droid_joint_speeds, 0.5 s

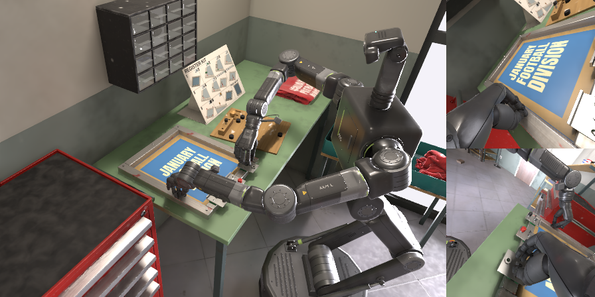R joints 94 58 -111 118 90 -35 -2, 380 -139 71, -12 6 -99, 50 87 0, 15, tips 15 32 124, 21 62 125, 4 62 125, -13 62 122, -28 65 109. L joints 72 12 -67 44 86 -57 -41, 640 44 40, 2 -1 -100, -47 88 -1, 0, tips 13 -49 121, 21 -44 123, 5 -49 123, -12 -51 122, -28 -88 110. Torso joints 284. Base. Camera 515 948 975, -1 -79 -61, -100 -2 5

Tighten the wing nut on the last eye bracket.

[-0.04, -0.02, -0.01, -0.02, -0.04, 0.03, 0.01, 0.84, 0.000, 0.000, 0.000, 0.000, 0.000, 0.000, 0.000, 0.000, 0.000, 0.000, 0.000, 0.000, 0.000, 0.000, 0.000, 0.00, 0.00, 0.00, 0.00, 0.00, 0.00, 0.00, 0.99, 0.000, 0.000, 0.000, 0.000, 0.000, 0.000, 0.000, 0.000, 0.000, 0.000, 0.000, 0.000, 0.000, 0.000, 0.000, 0.000, 0.000, 0.000, 0.000]
